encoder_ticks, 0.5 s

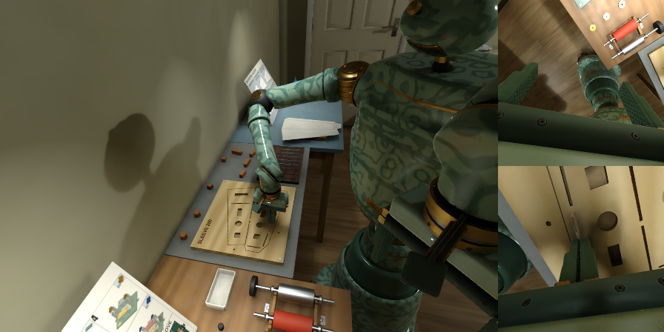R joints 78 46 -107 112 88 -80 51, 383 -208 37, 0 0 -100, 70 -71 0, 2. L joints 140 50 -113 97 160 -123 85, 451 291 443, 0 0 -100, 0 -100 0, 110. Torso joints 354. Base. Camera 678 357 762, -30 -74 -60, -90 43 -8
2930,2577,829,3320,3045,1139,2625,2,3637,2620,763,3147,3871,653,3019,110,354,0,0,2048

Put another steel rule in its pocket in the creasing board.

2919,2572,829,3308,3034,1149,2617,14,3637,2620,763,3147,3871,653,3019,110,354,0,0,2048
